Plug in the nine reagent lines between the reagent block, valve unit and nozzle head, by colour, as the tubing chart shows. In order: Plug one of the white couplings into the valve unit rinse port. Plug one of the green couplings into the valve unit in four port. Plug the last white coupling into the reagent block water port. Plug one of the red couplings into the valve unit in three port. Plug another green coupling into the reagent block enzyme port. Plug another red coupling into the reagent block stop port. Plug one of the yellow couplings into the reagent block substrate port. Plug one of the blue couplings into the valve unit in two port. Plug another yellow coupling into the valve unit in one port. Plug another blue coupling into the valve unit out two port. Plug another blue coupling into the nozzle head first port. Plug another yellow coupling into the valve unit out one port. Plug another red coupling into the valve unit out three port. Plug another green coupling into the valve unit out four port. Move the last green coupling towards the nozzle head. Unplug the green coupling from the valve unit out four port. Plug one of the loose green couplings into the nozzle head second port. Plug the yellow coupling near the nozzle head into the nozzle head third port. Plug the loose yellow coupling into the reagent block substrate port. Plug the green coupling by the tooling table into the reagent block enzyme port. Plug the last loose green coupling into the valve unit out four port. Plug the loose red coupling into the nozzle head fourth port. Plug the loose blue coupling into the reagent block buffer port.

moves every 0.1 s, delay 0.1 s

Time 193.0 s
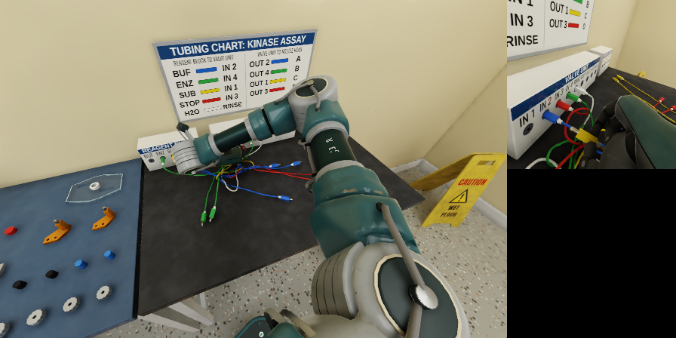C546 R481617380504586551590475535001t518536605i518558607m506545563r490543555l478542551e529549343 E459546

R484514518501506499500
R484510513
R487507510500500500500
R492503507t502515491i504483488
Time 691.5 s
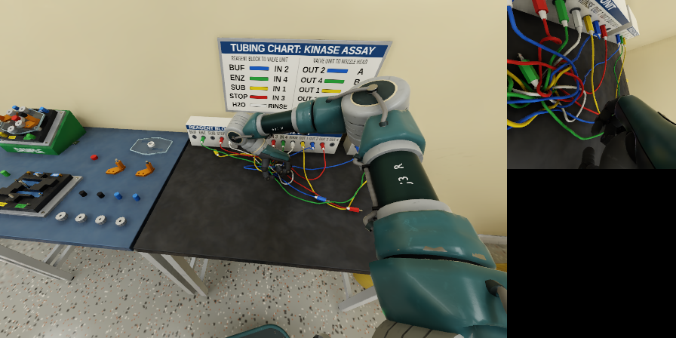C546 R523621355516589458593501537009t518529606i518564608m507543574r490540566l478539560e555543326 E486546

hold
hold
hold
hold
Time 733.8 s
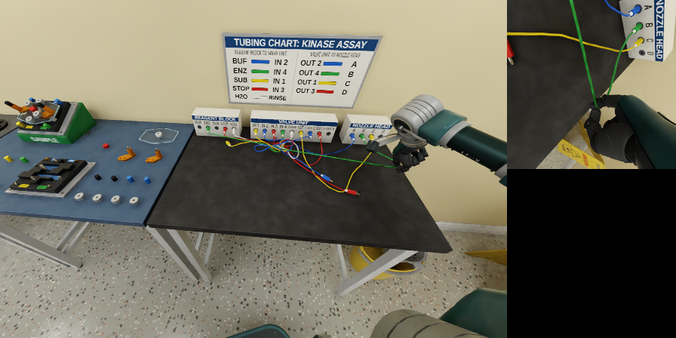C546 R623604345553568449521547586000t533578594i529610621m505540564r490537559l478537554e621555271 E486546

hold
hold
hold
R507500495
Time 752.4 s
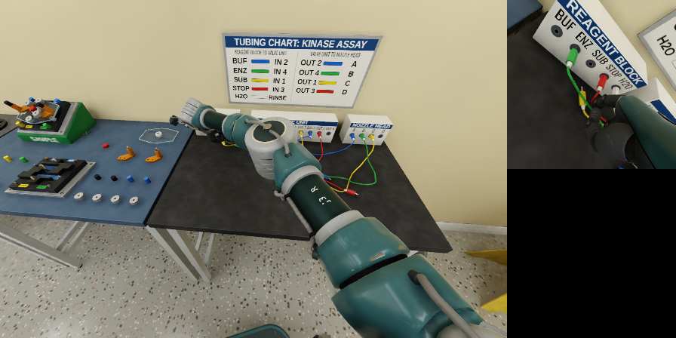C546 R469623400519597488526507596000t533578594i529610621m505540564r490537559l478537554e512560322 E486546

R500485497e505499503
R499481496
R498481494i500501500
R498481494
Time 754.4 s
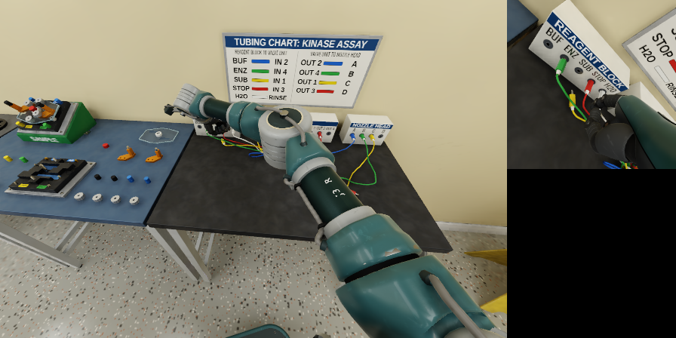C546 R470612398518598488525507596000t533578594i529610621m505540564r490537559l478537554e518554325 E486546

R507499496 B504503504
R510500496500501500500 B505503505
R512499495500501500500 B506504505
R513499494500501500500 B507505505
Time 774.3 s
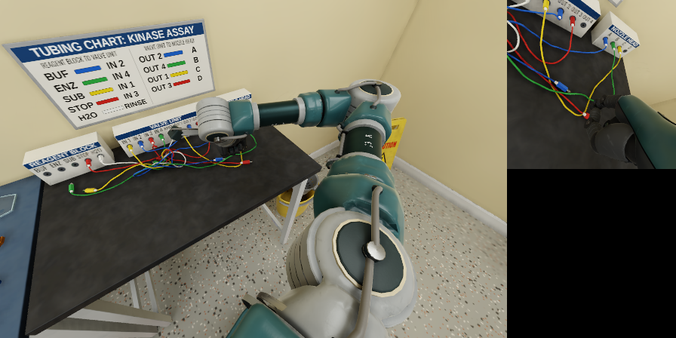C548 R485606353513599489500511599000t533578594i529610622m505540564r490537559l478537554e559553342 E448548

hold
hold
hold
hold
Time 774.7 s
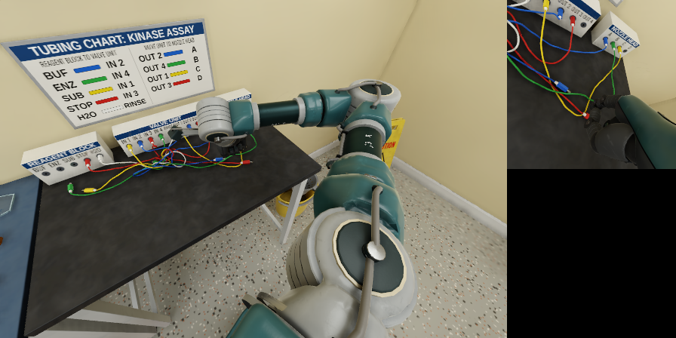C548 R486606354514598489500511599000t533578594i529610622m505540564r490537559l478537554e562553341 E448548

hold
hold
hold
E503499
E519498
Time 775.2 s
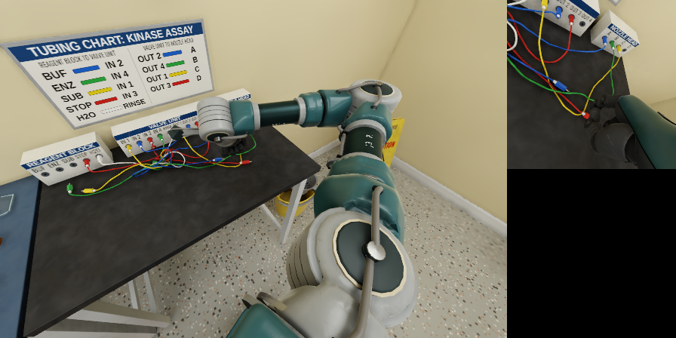C548 R486606354514598489500511599000t533578594i529610622m505540564r490537559l478537554e562553341 E448548

E549497
E581495
E602494
E602494
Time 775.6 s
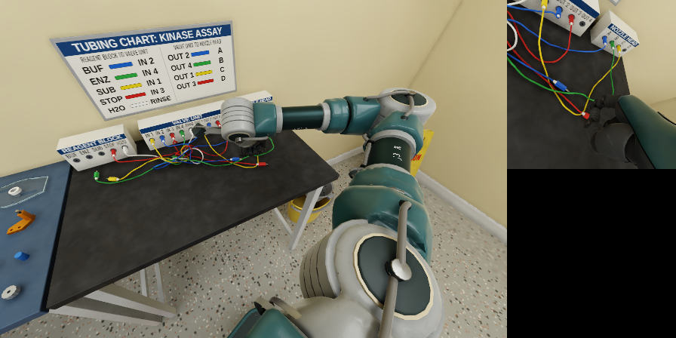C547 R512606354511598486521511597000t533578594i529610622m505540564r490537559l478537554e584554326 E460547

E581495
hold
hold
hold
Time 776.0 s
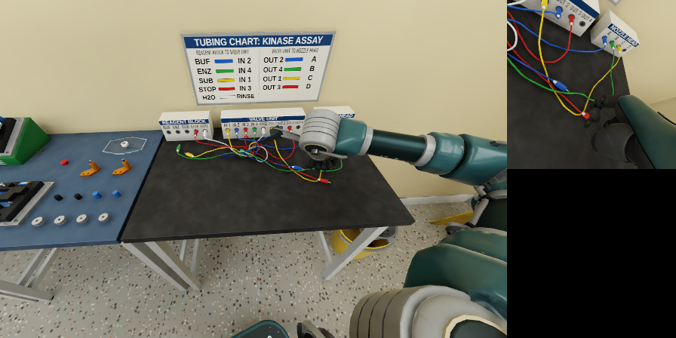C546 R551606344506598484551511585000t533578594i529610622m505540564r490537559l478537554e610554294 E479546

hold
hold
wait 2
R506500509498497496500
R513500521495493492500
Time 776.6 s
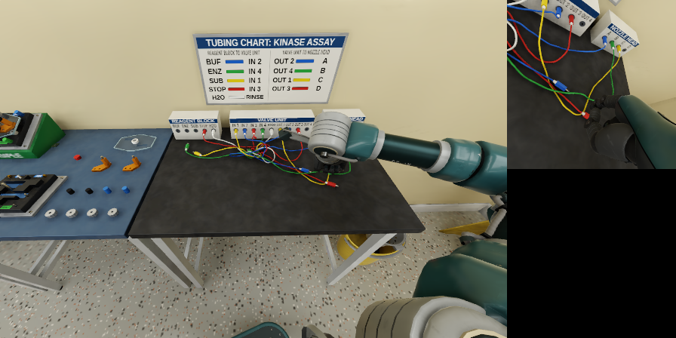C546 R553607344507598483552511585000t533578594i529610622m505540564r490537559l478537554e610554293 E480546

R519501532493490488500
R523502539492488485500
R525502542492486483500
R525501543493485483500
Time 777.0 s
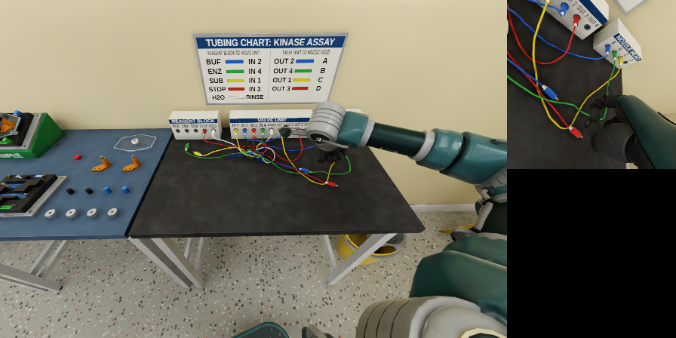C546 R563607358528593475541512590000t533578594i529610622m505540564r490537559l478537554e605553300 E480546

R525501543494485482500
R526502543495486482500
R525503542496486482500
R524506539496487484500e485500515
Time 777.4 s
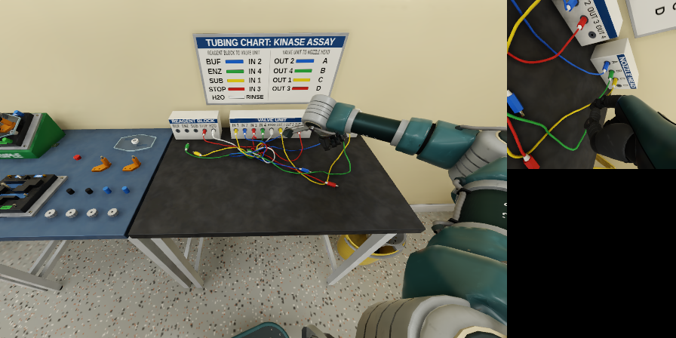C546 R575608377555580474525514596000t533578594i529610622m505540564r490537559l478537554e599553307 E480546

R519512530498491489500e488500511
R514518522500495494500
R510520516
R508520512
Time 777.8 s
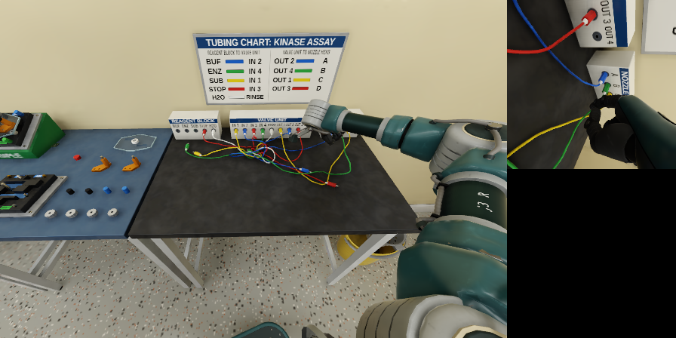C546 R583614389568570478516515598000t533578594i529610622m505540564r490537559l478537554e594554311 E480546

R507519509
R506516508
R503509504
R500502501
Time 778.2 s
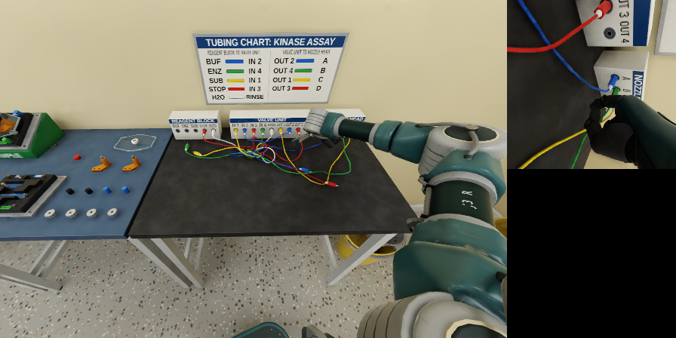C546 R586621394568570479516514598000t533578594i529610622m505540564r490537559l478537554e592557313 E480546

hold
hold
R501500499
R503501500
R504501500
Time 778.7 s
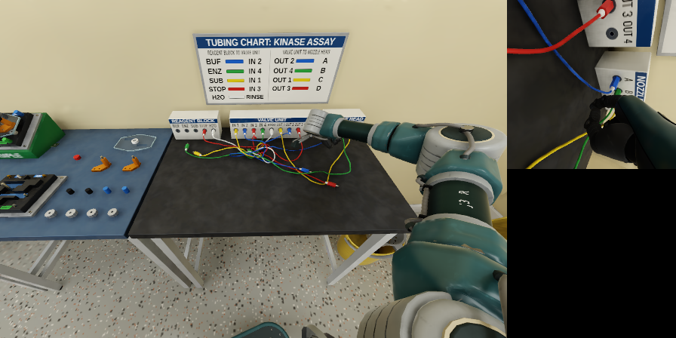C546 R587622394568570479515514598000t533578594i529610622m505540564r490537559l478537554e592557313 E480546

R504501500
R505501500
R505502500
R504502500
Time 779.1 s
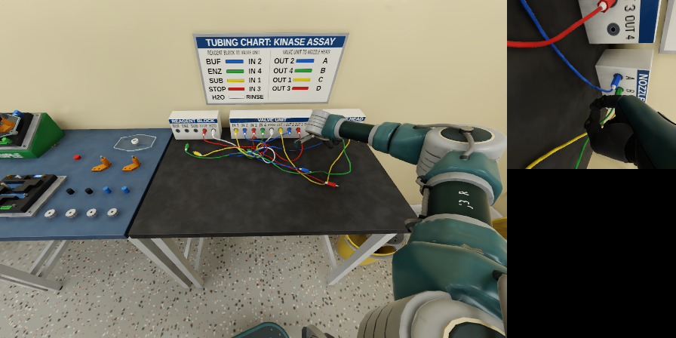C546 R589623395568570479516514598000t533578594i529610622m505540564r490537559l478537554e592557313 E480546

R504501501
R504501501
R504501501
R504501500
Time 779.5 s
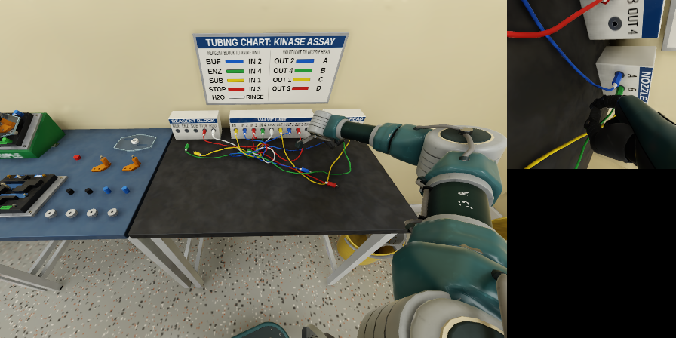C546 R591624396568570479516514598000t533578594i529610622m505540564r490537559l478537554e592558313 E480546

R504501500
R505501500
R505501500
R505500500
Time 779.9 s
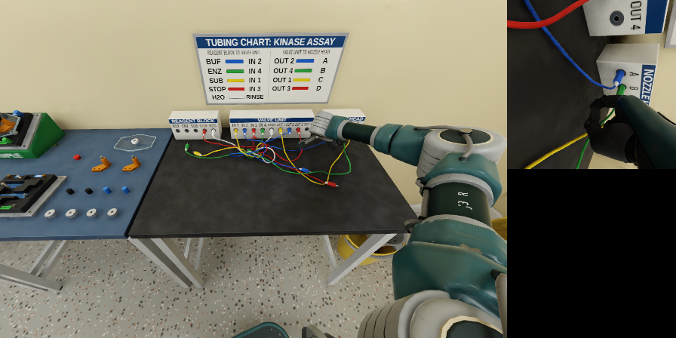C546 R593625396568570479516514598000t533578594i529610622m505540564r490537559l478537554e593558313 E480546

R505499500
R505499499
R505499499
R505498499
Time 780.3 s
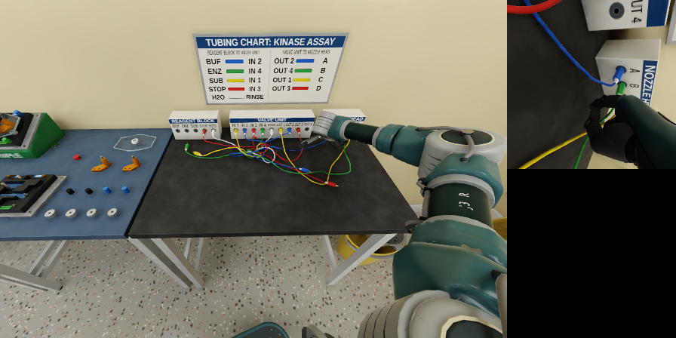C546 R595625397568570479516514598000t533578594i529610622m505540564r490537559l478537554e593558312 E480546

R505498500
R505498500
R505499499
R506499499
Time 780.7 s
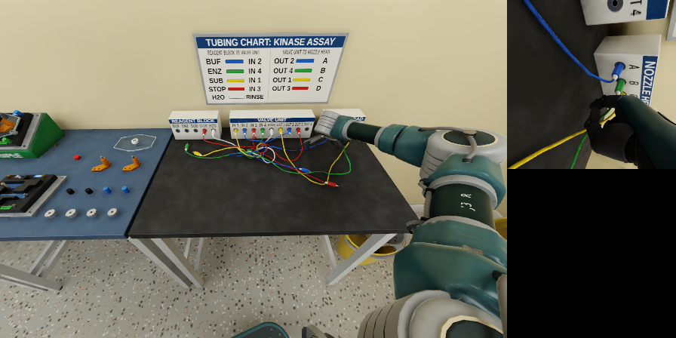C546 R598625397568570479515514598000t533578594i529610622m505540564r490537559l478537554e594558312 E480546

R506499499
R504498499
R502495498
R500493498
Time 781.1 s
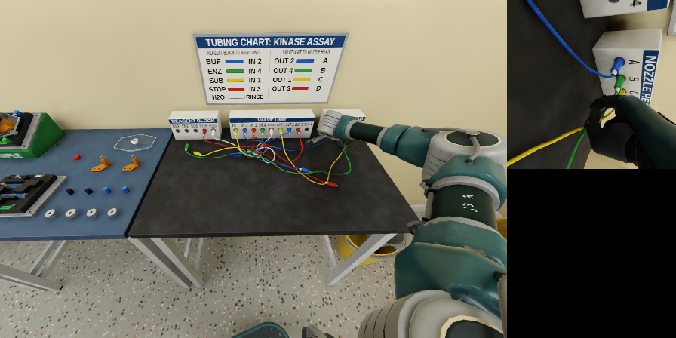C546 R600624397568570479516514598000t533578594i529610622m505540564r490537559l478537554e595558311 E480546

R500493498
R500493498
R500493497
R499493497
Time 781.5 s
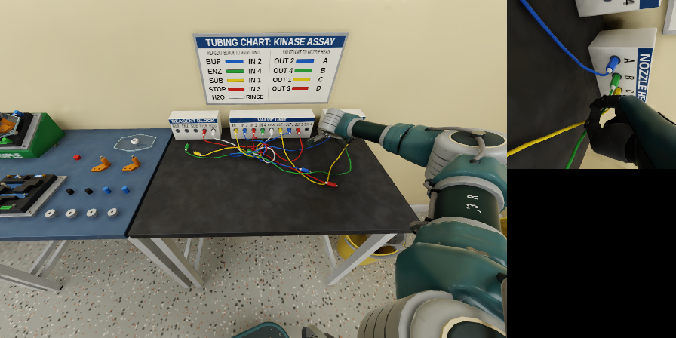C546 R600622397568570479515514598000t533578594i529610622m505540564r490537559l478537554e595557310 E480546

R500493497
R500493498
R500493497
R500494497i499500500
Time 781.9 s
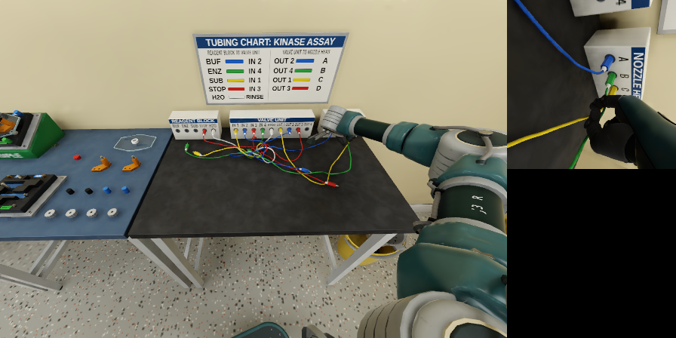C546 R600619397568570479515514598000t533578594i529610622m505540564r490537559l478537554e596556309 E480546

R500495495499500500500
R500496494498500500500
R500496494498500500500
R500496494498500500500
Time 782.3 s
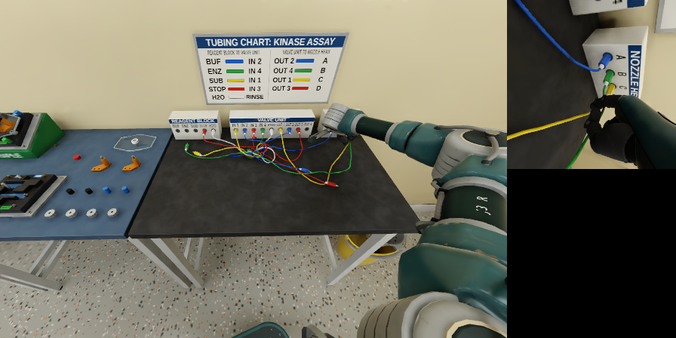C546 R601618395568570478515516598000t533578594i529610621m505540564r490537559l478537554e597556309 E480546

R500496493498500500500
R501497493498500500500i499499499
R501497494497500500500
R500496494
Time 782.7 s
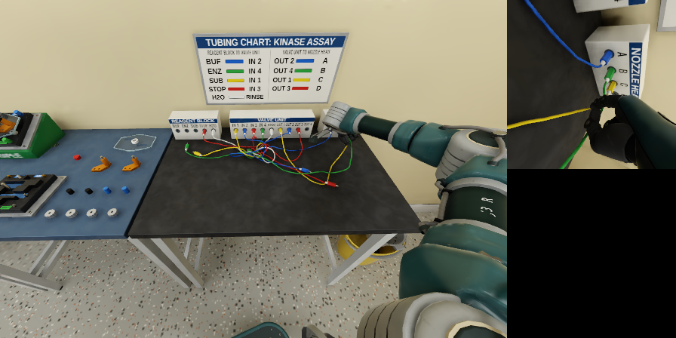C546 R601617393568569476515519597000t533578594i528609621m505540564r490537559l478537554e598555308 E480546

R500496494498500501500
R500496493498500501500i500499501
R500496494498500500500
R500497495498500500500
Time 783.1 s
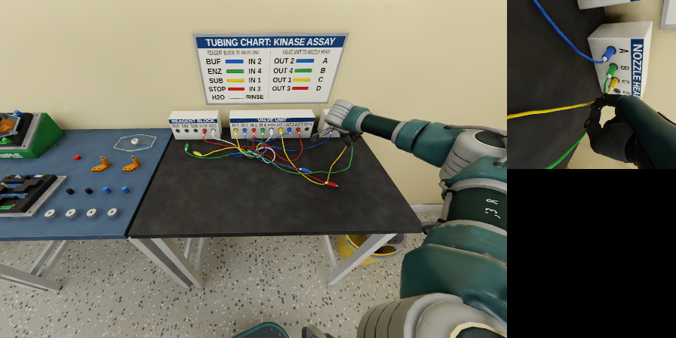C546 R601616390567569474515523596000t533578594i528609621m505540564r490537559l478537554e599555307 E480546

R500499497i500500501
hold
hold
hold
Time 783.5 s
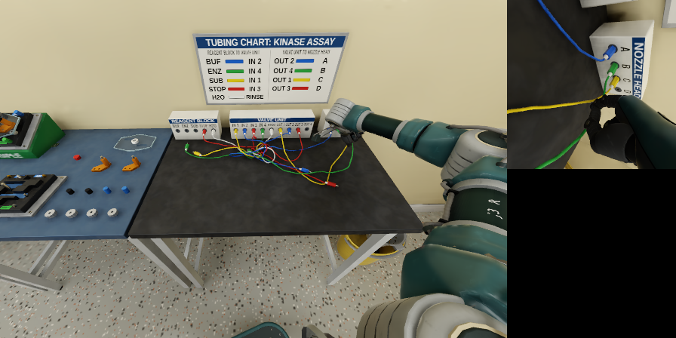C546 R602615390567569472515524596000t533578594i529610622m505540564r490537559l478537554e599555307 E480546

R500499498
R501498496499500500500
R502497495498500500500
R503497494497500500500
R503497494497500500500
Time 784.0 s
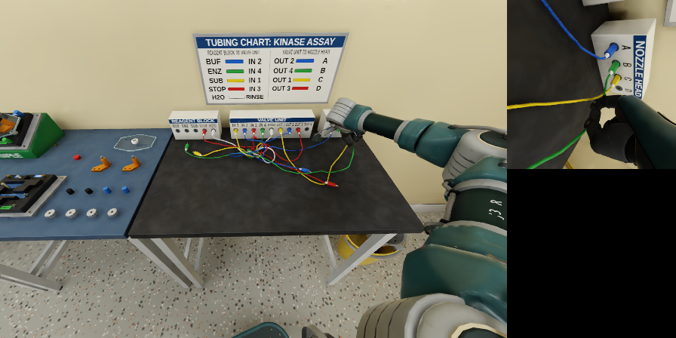C546 R602615389567568471514527595000t533578594i529610622m505540564r490537559l478537554e600555306 E480546

R503497494497500501500
R503497494497500501500i500500499
R503497494
R502497494498500500500
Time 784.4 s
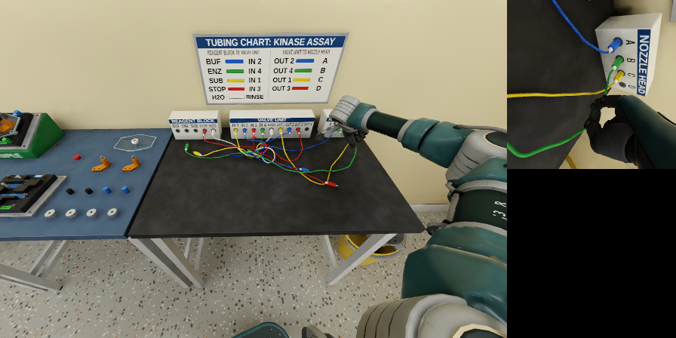C546 R604614386566568468514531594000t533578594i529610621m505540564r490537559l478537554e601554305 E480546

R502497494497500500500
R503497495497501500500
R503498495497501500500i500499501
R502498494497500500500
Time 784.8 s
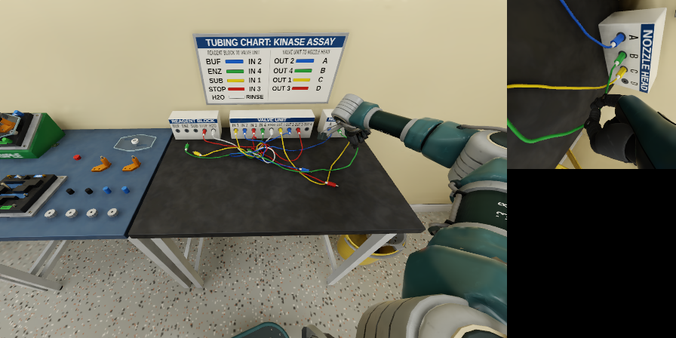C546 R605613385566566465515535593000t533578594i529611621m505540564r490537559l478537554e601554305 E480546

R502497494498500501500
R502497494499500501500i500498501
R501498493499500500500
R499498493499500500500
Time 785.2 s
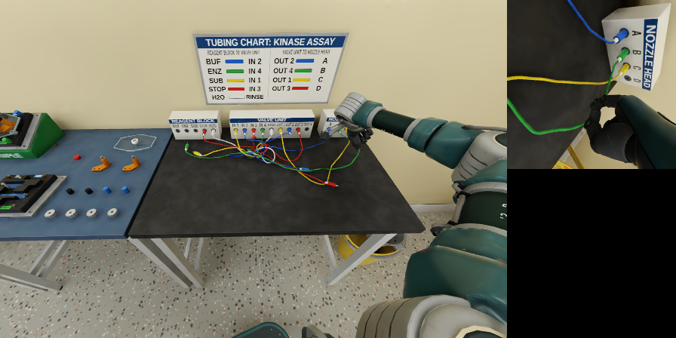C546 R606613382566566463514537592000t533578594i529609622m505540564r490537559l478537554e602554303 E480546

R499497493499501501500
R499497493
R499498493
R499498492499500501500i499500500
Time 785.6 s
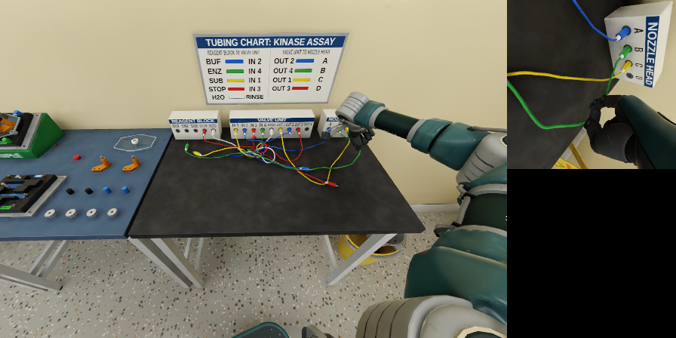C546 R606612380565566462514538591000t533578594i529609622m505540564r490537559l478537554e604554302 E480546

R500498492
R500498493
R499498494
R499497493499501501500
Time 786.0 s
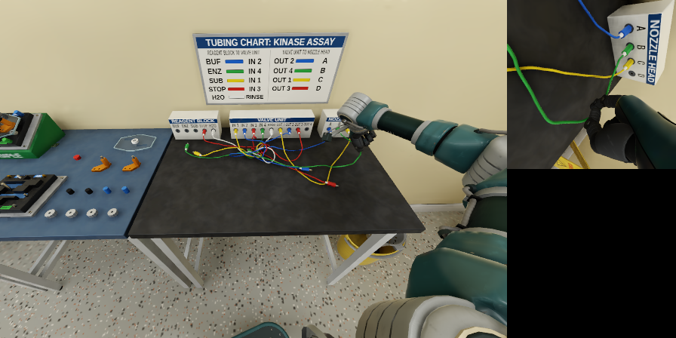C546 R606612378564566461514540591000t533578594i529610621m505540564r490537559l478537554e605554300 E480546

R499497493
R499498493
R499498493499500500500
R500498493499500501500
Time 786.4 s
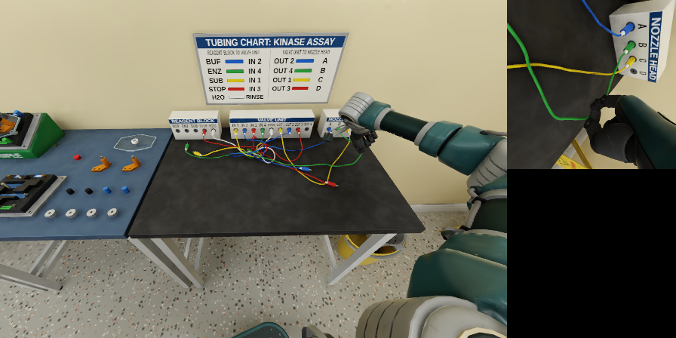C546 R606611375563566460514541590000t533578594i529610621m505540564r490537559l478537554e606554299 E480546

R500498493
R499498492499501501500
R499497492
R499498493
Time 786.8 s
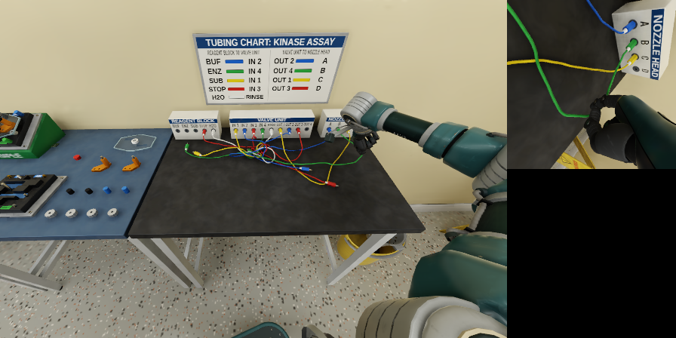C546 R605611373562567459514542590000t533578594i529610621m505540564r490537559l478537554e607554297 E480546

R500498493499500500500
R500498493499500501500
R499498493i500499500
R498498493
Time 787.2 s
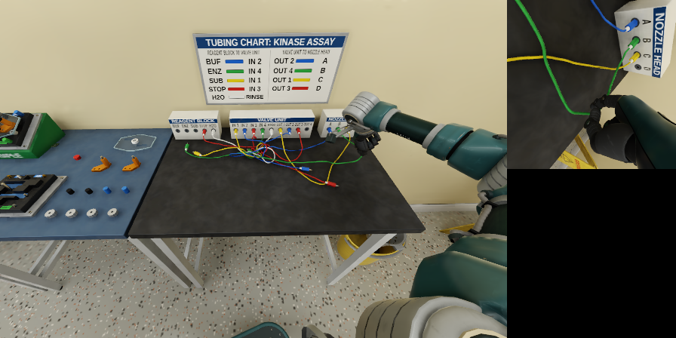C546 R605610370561567458513543589000t533578594i529610621m505540564r490537559l478537554e609554295 E480546

R497498494499501500500
R496498494
R496498494
R497498493500500501500
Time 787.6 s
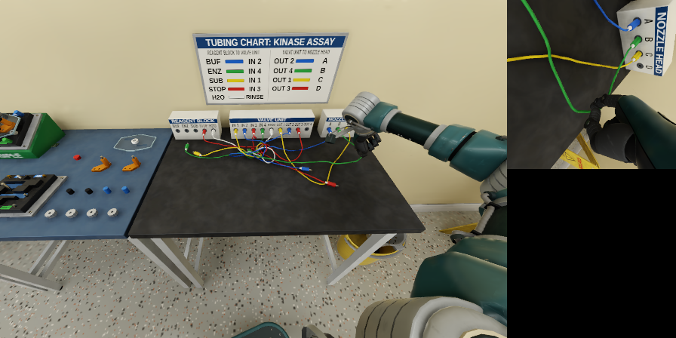C546 R604610368561567457514544589000t533578594i529610621m505540564r490537559l478537554e609554295 E480546

R497498493
R497498493
R497498494499501500500
R497498494i500499501
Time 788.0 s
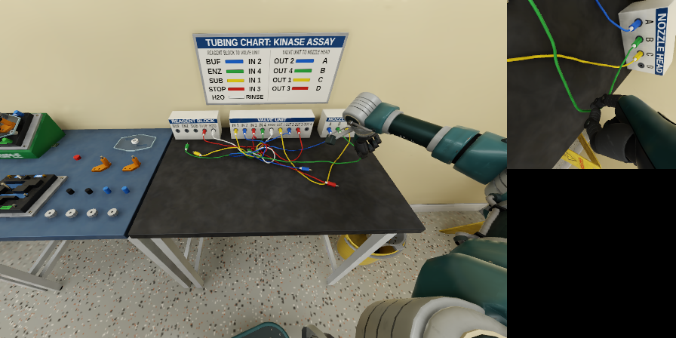C546 R603609366560567457514545588000t533578594i529610621m505540564r490537559l478537554e610554294 E480546

R496498494500500501500
R497498493500500501500
R497498493i499497501
R496499493
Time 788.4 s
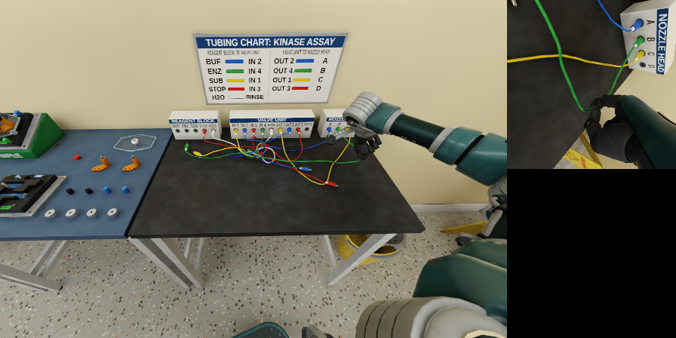C546 R602609364559568456513545588000t533578594i529611621m505540564r490537559l478537554e610554292 E480546

R496498493499501501500
R497498493
R497498493i500497501
R497498493
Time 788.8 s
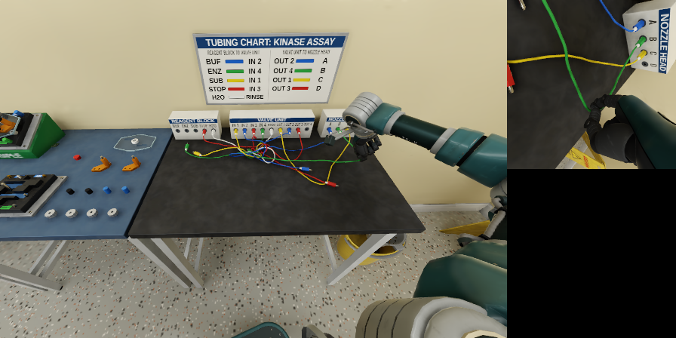C546 R600608362559568455514546588000t533578594i529610621m505540564r490537559l478537554e611554292 E480546

R497498493
R497498494
R496499494499500501500
R495499495i499498501
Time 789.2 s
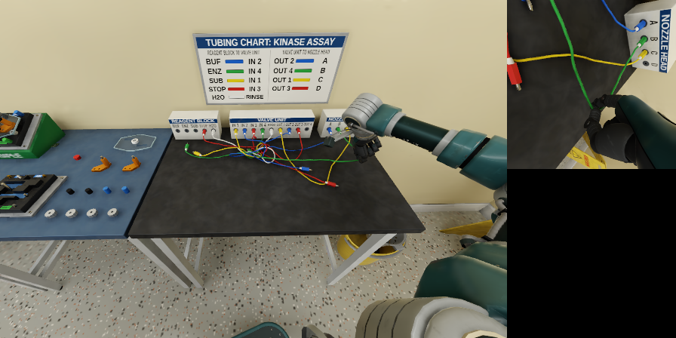C546 R599608360558568455513547587000t533578594i529610621m505540564r490537559l478537554e612554291 E480546

R495499495500500500500
R494498495
R494498495
R494499495
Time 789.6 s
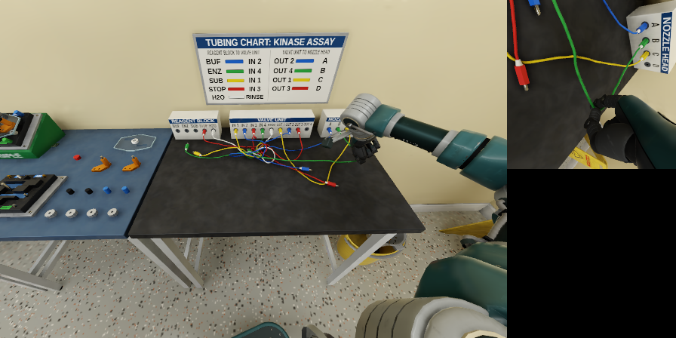C546 R597608358558568455513547587000t533578594i529609622m505540564r490537559l478537554e612554291 E480546

R495499495
R495499496
R495499496
R494499495
